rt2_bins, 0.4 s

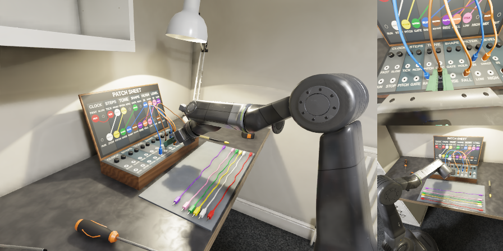R 731 78 839, 70 37 -61, 46 -89 0, 10. Camera 66 427 1183, 78 -52 -33, -54 -84 5

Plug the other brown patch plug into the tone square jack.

0 128 128 124 129 126 128 255
